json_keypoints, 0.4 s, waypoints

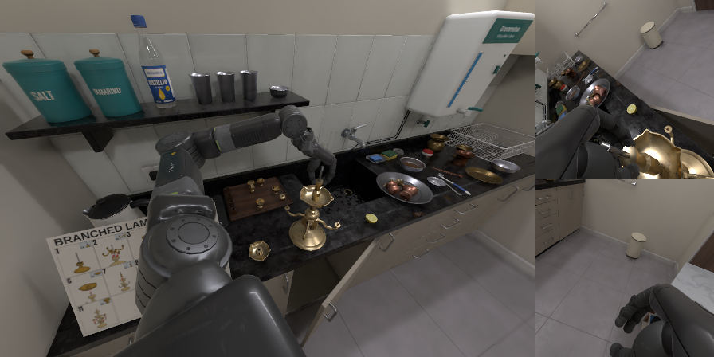R 97 -732 221, 9 32 -94, 96 -27 0, 19, tips 15 30 124, 23 64 125, 7 64 125, -10 40 66, -22 39 59. L 427 367 299, 0 0 -100, -89 46 0, 16, tips 16 -31 124, 24 -63 125, 7 -62 125, -9 -40 60, -21 -40 54. Base. Head 57 38. Camera 36 71 666, 43 66 -62, 84 -54 0
{"right": {"points": [85.7, -770.6, 334.2, 77.9, -727.0, 221.0, 115.6, -737.7, 221.1], "thumb": [15.1, 29.8, 123.8], "index": [23.2, 64.1, 125.2], "middle": [6.5, 64.1, 125.5], "ring": [-10.1, 40.3, 65.8], "little": [-21.8, 39.4, 59.4]}, "left": {"points": [427.4, 367.6, 419.0, 411.3, 375.7, 299.0, 443.1, 359.3, 299.0], "thumb": [15.9, -31.5, 123.8], "index": [23.9, -62.8, 125.2], "middle": [6.6, -61.8, 125.1], "ring": [-9.5, -40.3, 60.2], "little": [-21.1, -39.8, 54.4]}, "base": [0.0, 0.0, 0.000], "head": [0.998, 0.663]}

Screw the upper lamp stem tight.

{"right": {"points": [86.0, -770.4, 334.4, 77.6, -727.1, 221.1, 115.5, -737.6, 221.1], "thumb": [15.2, 29.8, 123.8], "index": [23.2, 63.3, 125.3], "middle": [6.3, 64.0, 124.7], "ring": [-10.2, 40.3, 65.4], "little": [-21.6, 38.7, 58.7]}, "left": {"points": [426.2, 367.7, 419.0, 422.8, 377.2, 299.0, 430.1, 357.0, 299.1], "thumb": [15.9, -48.5, 117.8], "index": [21.9, -51.2, 121.3], "middle": [6.3, -52.8, 121.7], "ring": [-9.5, -41.3, 57.2], "little": [-21.1, -40.8, 52.4]}, "base": [-0.7, 0.2, -0.001]}
